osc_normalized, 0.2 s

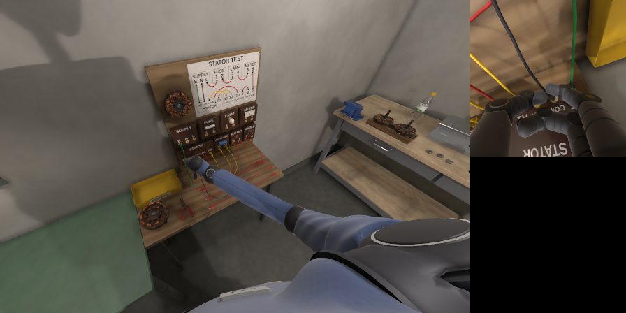R 910 -37 122, 72 2 -69, 21 95 25, 0, tips 0 -12 168, 15 5 174, -15 -25 120. Base. Head -20 45. Camera 133 -32 931, 66 -23 -71, -34 -94 0

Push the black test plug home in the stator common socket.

[0.000, 0.000, 0.000, 0.000, 0.000, 0.000, 1.00, 0.000, 0.007, -0.006, 0.000, 0.000, 0.000, 0.000, 0.000, 0.000, 0.000, 0.000, 0.000, 0.000, 0.000]
